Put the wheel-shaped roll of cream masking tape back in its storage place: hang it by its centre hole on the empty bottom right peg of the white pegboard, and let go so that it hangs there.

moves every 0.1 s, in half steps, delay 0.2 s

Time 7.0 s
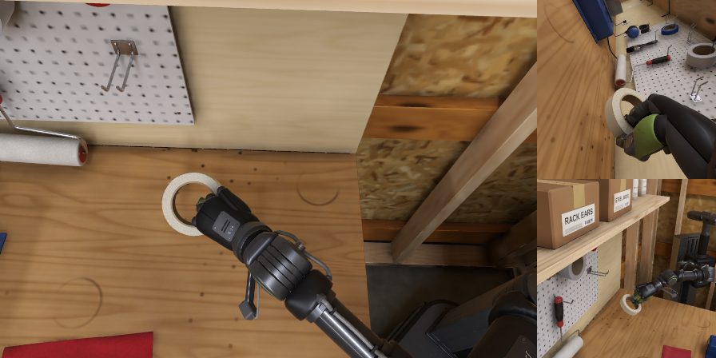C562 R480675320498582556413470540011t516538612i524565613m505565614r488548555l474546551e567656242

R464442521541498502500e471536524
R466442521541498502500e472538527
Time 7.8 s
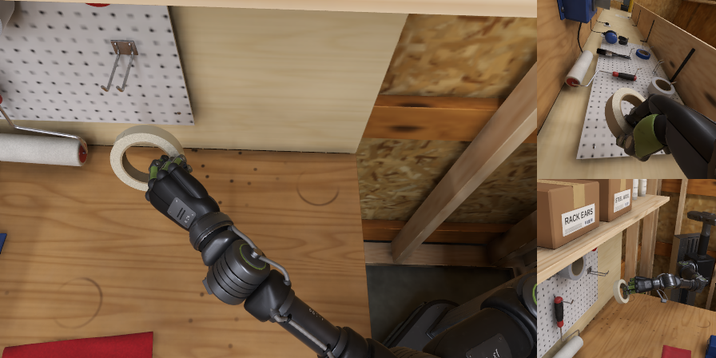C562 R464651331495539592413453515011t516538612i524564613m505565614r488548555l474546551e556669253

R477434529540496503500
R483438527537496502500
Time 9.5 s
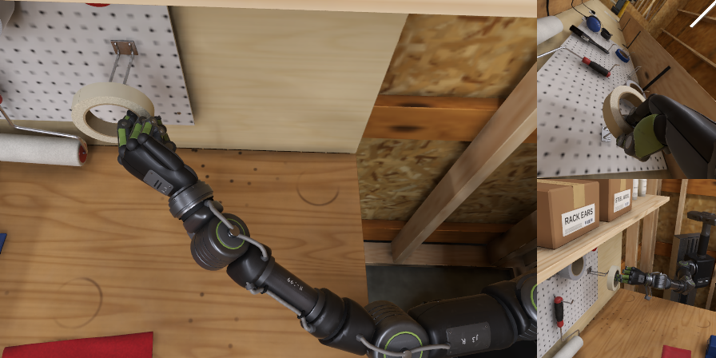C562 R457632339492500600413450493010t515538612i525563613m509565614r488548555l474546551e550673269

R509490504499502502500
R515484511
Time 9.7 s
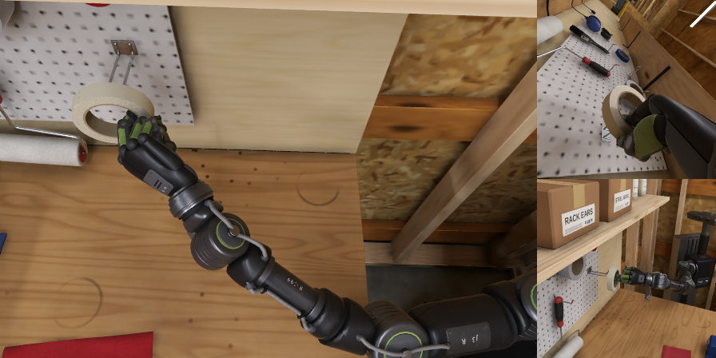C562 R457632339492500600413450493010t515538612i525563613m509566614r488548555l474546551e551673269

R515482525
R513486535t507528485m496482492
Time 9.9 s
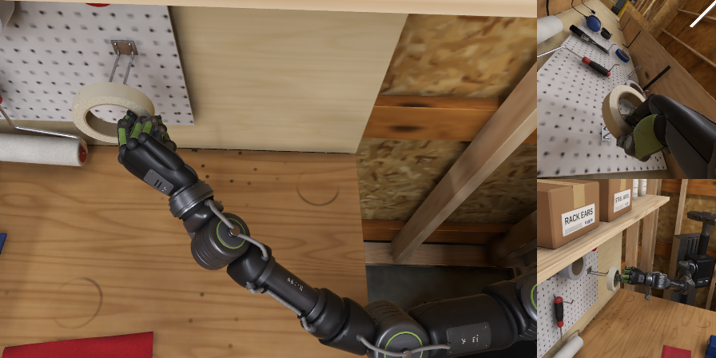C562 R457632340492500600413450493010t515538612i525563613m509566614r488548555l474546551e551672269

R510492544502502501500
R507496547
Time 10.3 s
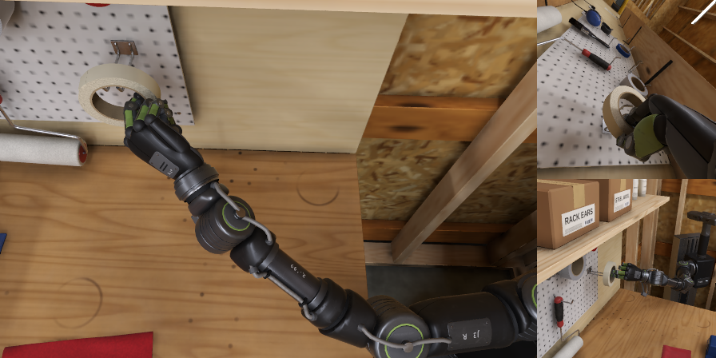C562 R459629346493500600414450494010t515538612i525563613m507565614r488548555l474546551e550670271

R497512530
R493522519
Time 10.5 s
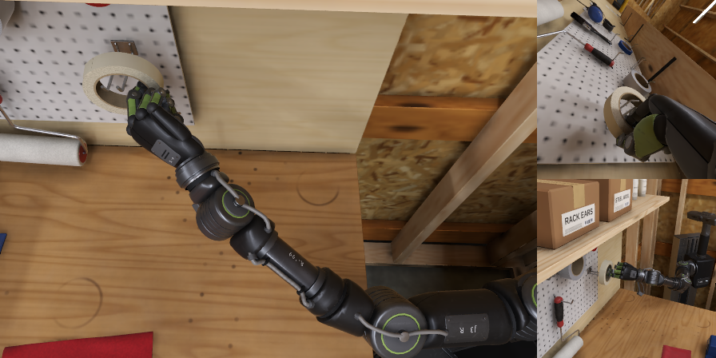C562 R459630351494500600414450495010t516538612i524563613m507565614r488548555l474546551e550670275

R491530509
R494532504
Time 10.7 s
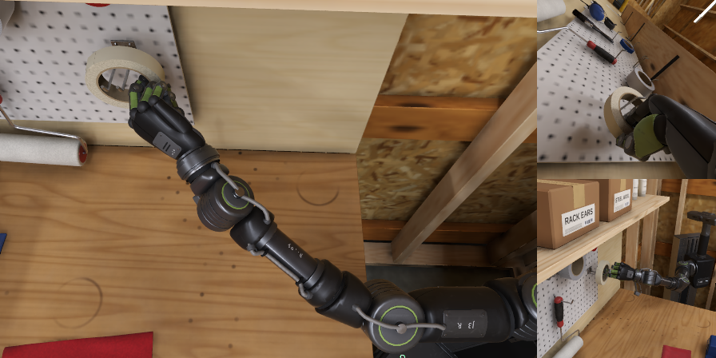C562 R459631354494500600414450495010t516538612i524563613m507565614r488548555l474546551e550670278

R497528501
R502520501
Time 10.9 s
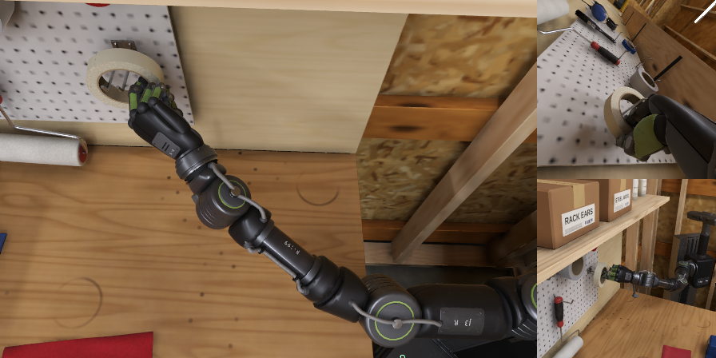C562 R458633356494500600414450494010t516538612i524563613m507565614r488548555l474546551e549672279

R503510499
hold
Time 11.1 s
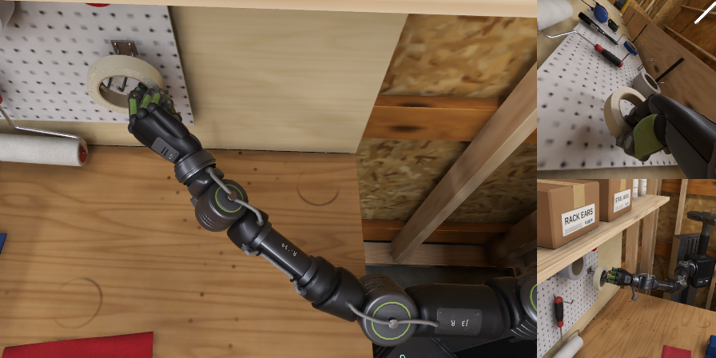C562 R457637356494499600414450494010t516538612i524563613m507565614r488548555l474546551e549674280

hold
hold
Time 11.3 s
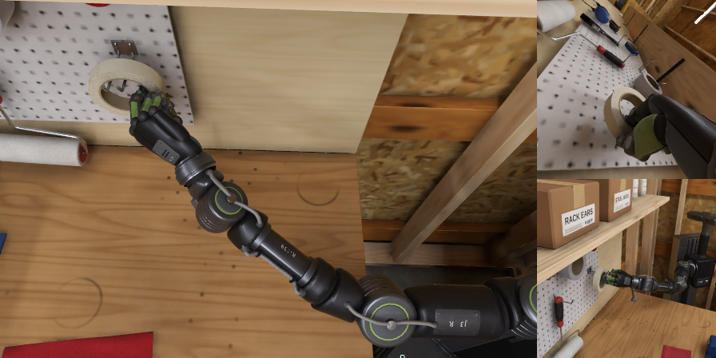C562 R457639356494500600414450494010t516538612i524563613m507565614r488548555l474546551e549675280

Rt503515494i500494499m499491497
Rt501500500i500499500m500499500
Rt500499500i500501500m500501500
Rt500499500i500501500m500501500
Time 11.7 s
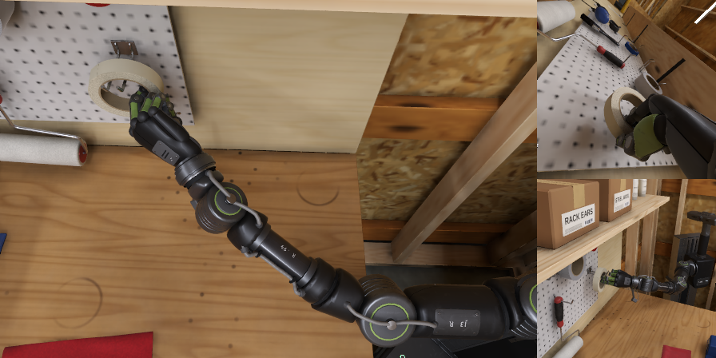C562 R457639356494500600414450495011t516537612i524564613m507565614r488548555l474546551e549675280

Rt500499499i500502500m500502499
Rt500498500i500503501m500503500
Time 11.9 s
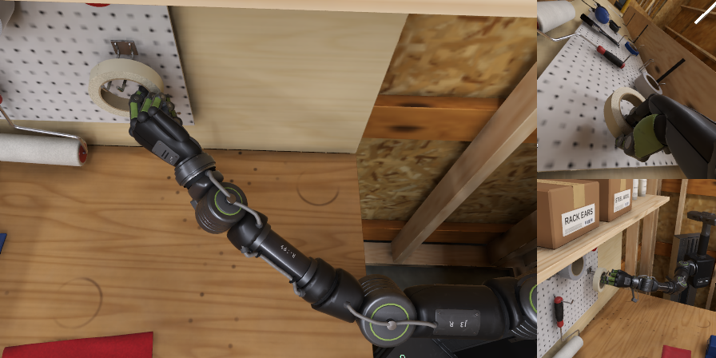C562 R457639356494500600414450494014t516536612i524565613m507566614r488548555l474546551e549675280

Ri500504501
hold
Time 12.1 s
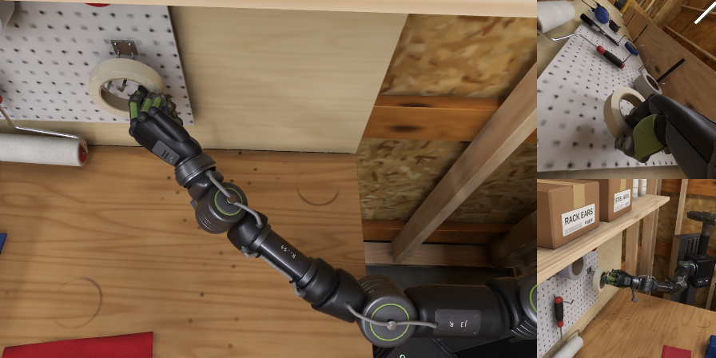C562 R457639356494500600414450494015t516535612i524565613m507567614r488548555l474546551e549675280

R503498488t500494501i500507501m500505500r500499502l500500501
R504498469t500492501i501508501m500507500r500499503l501498503
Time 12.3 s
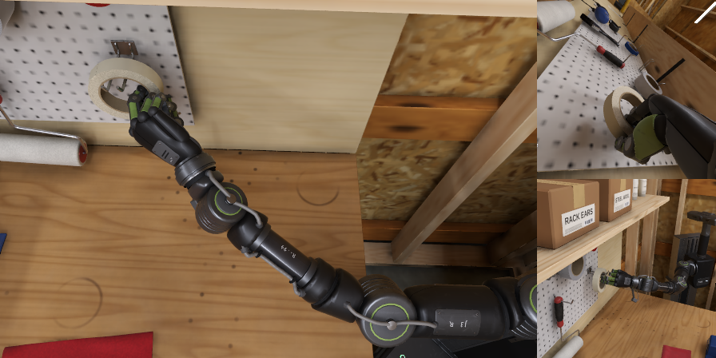C562 R457639356494500600414450495018t516534612i524567613m507569614r488548555l474546551e549675280

R509496443m500505500l500499504
R518496418t500490500i501509500m500508500r500499505
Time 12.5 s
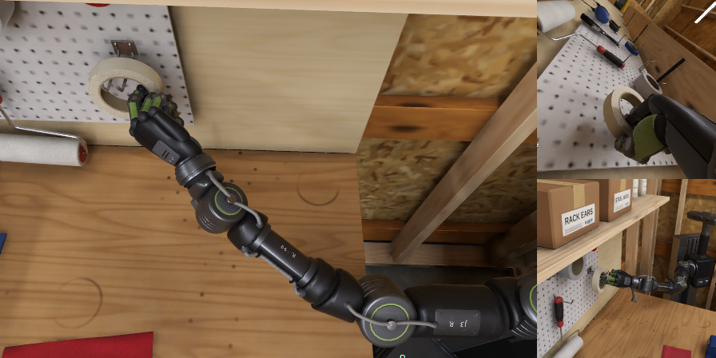C562 R457639356494500600414450495019t516533612i524567613m507570614r488548555l474546551e549675279

R534496408t500487500i500512499m500512500l500500502e518522409
R549498410t500487500i500512499m500512500r500500504e527524404
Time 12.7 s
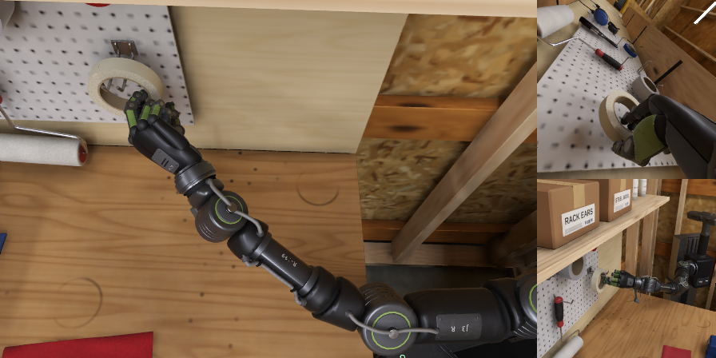C562 R457639351494500600414450494031t516527613i525574614m507575614r488547558l475544554e549676275

R554498426r500500503l500499503e530522417
R550496446
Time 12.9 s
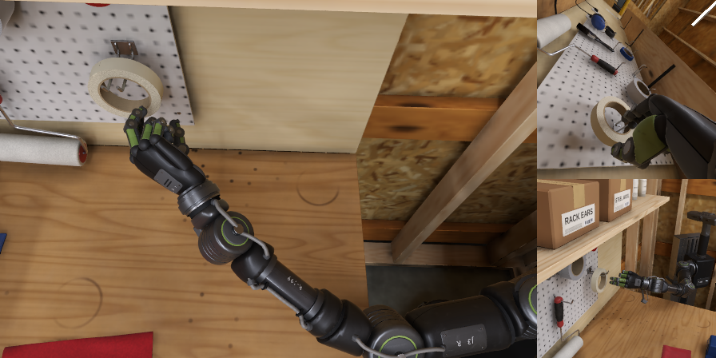C562 R460639341493499600414450494042t516521613i525579614m507580614r488546561l474544555e551678265

R537498469l500500502
hold
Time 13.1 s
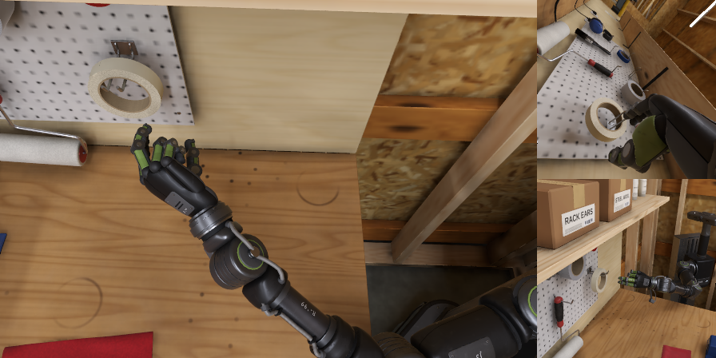C562 R465639333493499600414450494056t516514613i525586613m507587614r488546562l474544556e555681256

hold
hold
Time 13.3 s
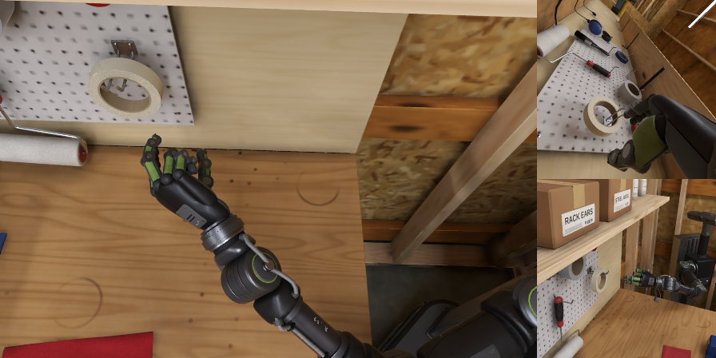C562 R469639330493500600414450494059t516513613i525587613m507588614r488546563l474544558e557681251

hold
hold
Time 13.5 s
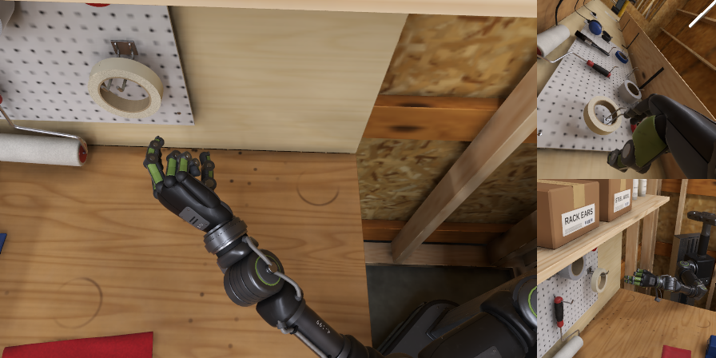C562 R470639329494500600414450494059t516512613i525587613m507588614r488546563l474544558e557681251

hold
R503498499
hold
R504498497
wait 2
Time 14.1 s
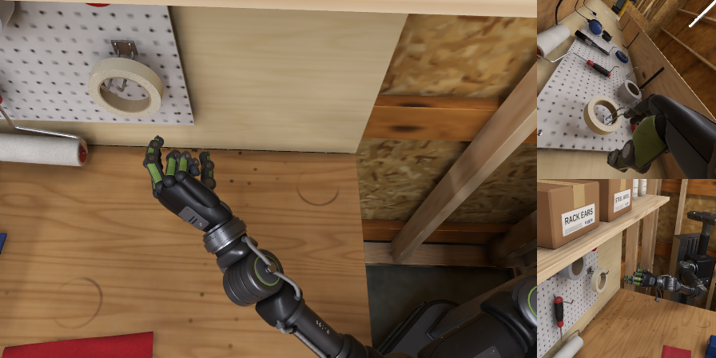C562 R469639329494500600414450494059t516512613i525587613m507588614r488546563l474544558e557682251

hold
hold
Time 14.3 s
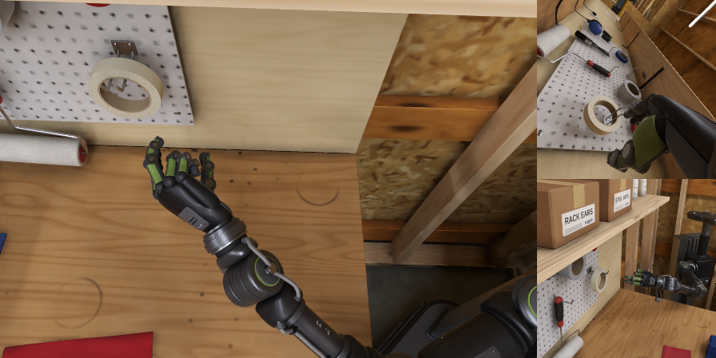C562 R470639329494500600414450494059t516512613i525587613m507588614r488546563l474544558e557682250

hold
hold
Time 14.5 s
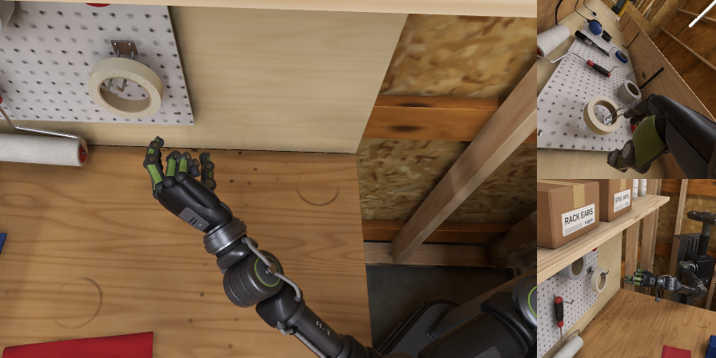C562 R470639329494500600414450494059t516512613i525587613m507588614r488546563l474544558e557682250

hold
hold
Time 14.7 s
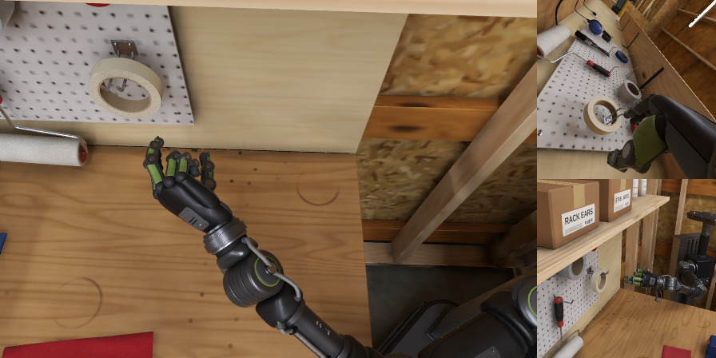C562 R470639329494500600414450494059t516512613i525587613m507588614r488546563l474544558e557682250

hold
hold
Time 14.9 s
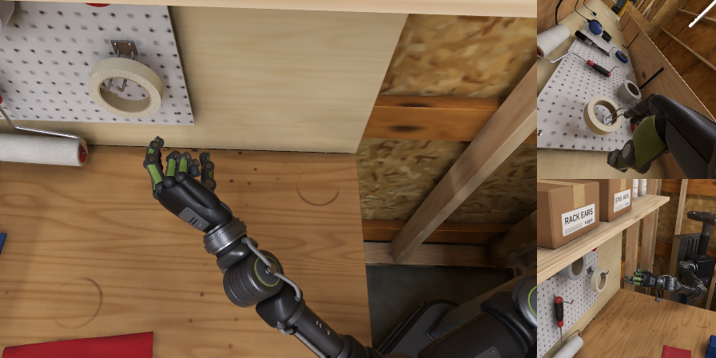C562 R470639329494500600414450494059t516512613i525587613m507588614r488546563l474544558e557682251

hold
hold
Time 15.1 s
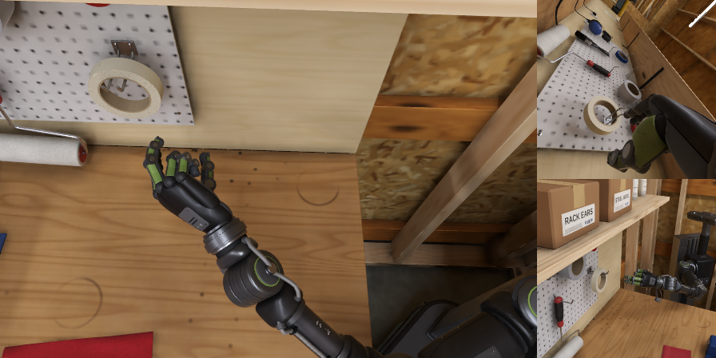C562 R470639329494500600414450494059t516512613i525587613m507588614r488546563l474544558e557682251

done
